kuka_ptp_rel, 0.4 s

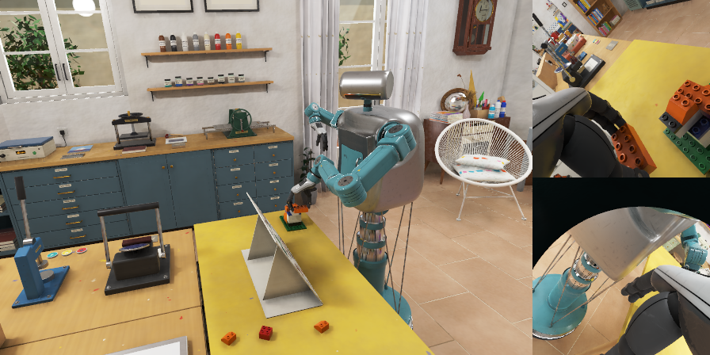R joints -54 41 89 136 129 -115 -74, 103 -398 291, 0 0 -100, 0 100 0, 96, tips 15 -12 123, 21 106 124, 4 106 125. L joints 67 23 -89 125 25 -96 87, 389 25 137, 0 1 -100, -99 15 0, 59, tips 16 -9 125, 21 -82 126, 4 -82 126. Torso joints 336. Base. Camera 853 1319 756, -22 -92 -33, -97 25 -5

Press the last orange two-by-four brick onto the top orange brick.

R: PTP_REL {A1 -0.01, A2 0.04, A3 0.04, A4 0.14, A5 0.07, A6 0.08, A7 0.15}
L: PTP_REL {A1 -0.12, A2 -19.42, A3 0.72, A4 -16.58, A5 -0.19, A6 -5.15, A7 4.17}
L: GRIP(43.7)
